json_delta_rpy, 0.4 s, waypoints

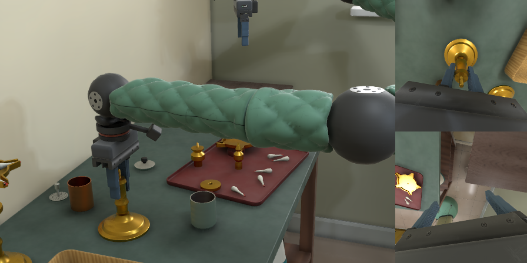R 665 -496 1079, 0 0 -100, 0 -100 0, 110. L 996 179 915, 0 1 -100, 41 91 1, 28. Camera 839 1219 1457, -1 -93 -37, -100 3 -4

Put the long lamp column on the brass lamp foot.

{"right": {"position": {"x": 0.1, "y": 0.2, "z": 0.0}, "rotation": {"roll": 0.0, "pitch": -0.1, "yaw": 0.0}}, "left": {"position": {"x": -0.5, "y": -0.6, "z": -0.2}, "rotation": {"roll": 0.1, "pitch": 0.0, "yaw": 17.4}, "grip": 0.39}}
